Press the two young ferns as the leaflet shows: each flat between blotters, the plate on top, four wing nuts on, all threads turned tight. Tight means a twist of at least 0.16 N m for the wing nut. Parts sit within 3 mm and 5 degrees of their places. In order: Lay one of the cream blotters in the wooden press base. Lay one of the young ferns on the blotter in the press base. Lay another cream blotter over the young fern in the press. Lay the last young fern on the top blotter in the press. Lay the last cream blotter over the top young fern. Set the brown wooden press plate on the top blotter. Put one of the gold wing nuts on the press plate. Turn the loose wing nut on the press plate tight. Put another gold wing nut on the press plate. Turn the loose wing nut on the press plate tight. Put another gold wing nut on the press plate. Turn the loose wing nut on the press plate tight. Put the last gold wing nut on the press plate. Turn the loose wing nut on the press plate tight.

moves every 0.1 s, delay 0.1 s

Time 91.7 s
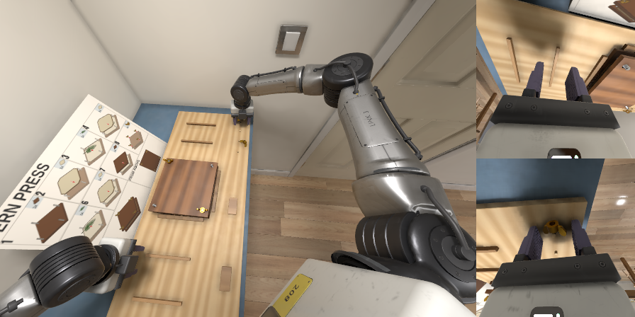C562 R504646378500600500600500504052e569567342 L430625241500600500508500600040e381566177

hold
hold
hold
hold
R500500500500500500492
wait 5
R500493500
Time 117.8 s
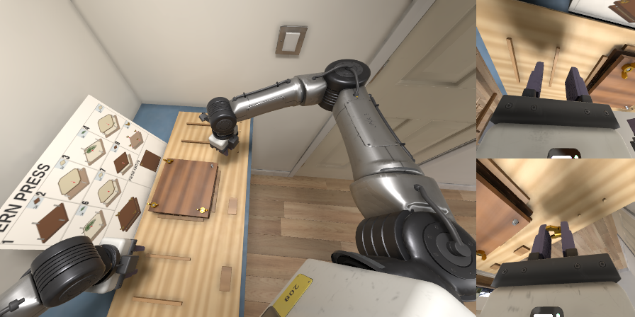C562 R483627322500600501550500587020e561569342 L430625241500600500508500600040e381566177

R464499464499490500500
R464500465499491500500
R463501464500491500500
R464503465500491501500e454500488
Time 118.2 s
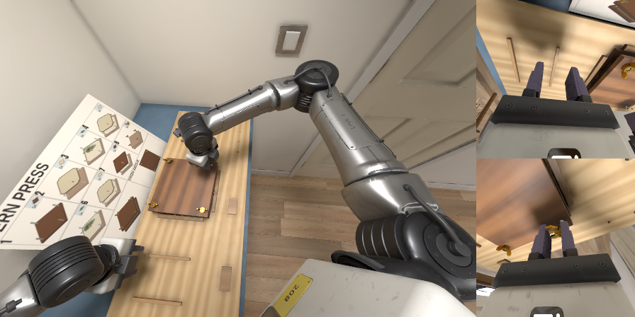C562 R469627309501600500539500592020e541570339 L430625241500600500508500600040e381566177

R466508467500492501500
R471513472500493500500
R479515479500494500500
R487514487500496501513
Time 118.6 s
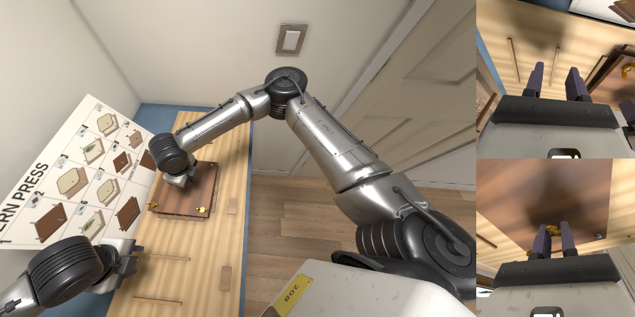C562 R455631295500600500527500596020e526573334 L430625241500600500508500600040e381566177

R495510494
R499506499500500500500
hold
hold
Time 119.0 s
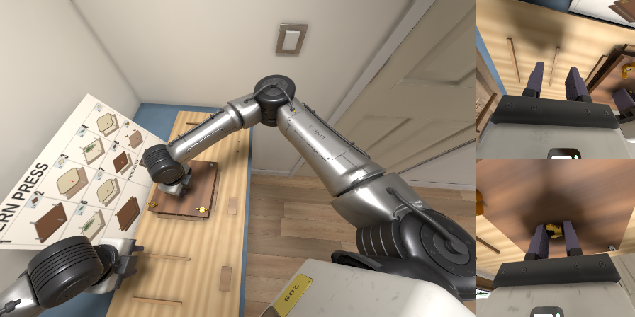C562 R453634293500600500525500597033e524575333 L430625241500600500508500600040e381566177

hold
R500493500
R500485500500501500519
R499481500500507500500
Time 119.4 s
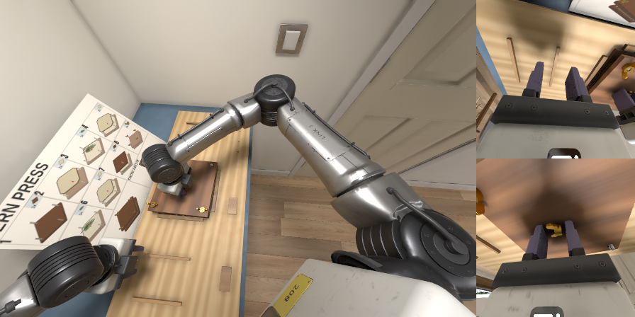C562 R453630293500600500527500596033e524573333 L430625241500600500508500600040e381566177

R499482499500515500500
R499487498500526500500
R498492498500535500500e498495499
R498496497500540500500e496496498
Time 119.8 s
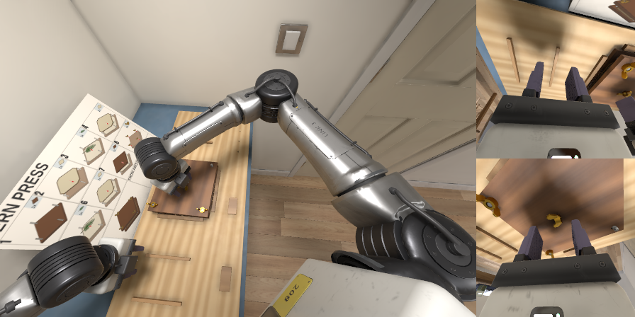C562 R453626293500600500558500582052e523571333 L430625241500600500508500600040e381566177

R498498497500543500500
R498499497500545500500
R498498497500545500500
R498499497500545500500
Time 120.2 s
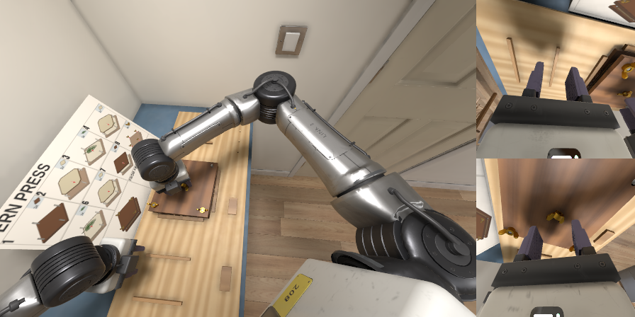C562 R452625291500600500598500522052e522572332 L430626241500600500508500600040e381567177

R498499497500543500500e496499498
R498499498500534500500
R498499499500522500500
R499500499500511500500
